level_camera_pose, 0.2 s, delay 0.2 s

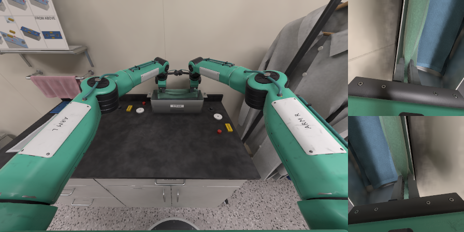R 126 408 742, 0 92 38, 0 -38 92, 10. L -74 409 740, -1 93 37, -1 37 -93, 8. Base. Head 0 41. Camera 538, 0 66 75, 100 0 0
R531602436500592538500462592010 L482602435499593537499537407008 B500500500 E500500

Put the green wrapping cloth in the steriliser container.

R532610437501593537500463593005 L481610436499593537499537407004
